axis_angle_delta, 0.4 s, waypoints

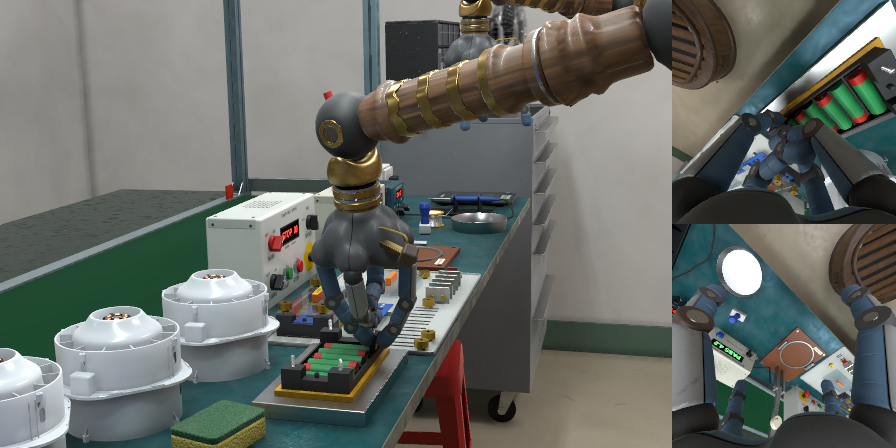R 621 -348 275, 0 0 -100, 0 100 0, 195, tips 0 -110 179, 109 0 179, 0 109 179, -109 0 179. L 603 514 60, -3 -18 -98, -4 98 -18, 0, tips 0 -15 153, 13 0 181, 0 25 112, -8 -1 178. Base. Camera 272 1627 426, 32 -93 -18, -95 -32 -3

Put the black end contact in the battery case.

right position: 0.0 -0.1 0.0; rotation: 0.89 -0.06 0.44 0.1; thumb: 0.0 0.0 0.0; middle: 0.0 0.0 0.0; ring: 0.0 0.0 0.0
left position: 0.0 0.0 0.0; thumb: 0.0 -0.3 -0.4; index: 0.7 0.0 0.0; middle: 0.0 0.1 0.2; ring: -0.7 0.0 0.1
base: 0.0 0.0 -0.1
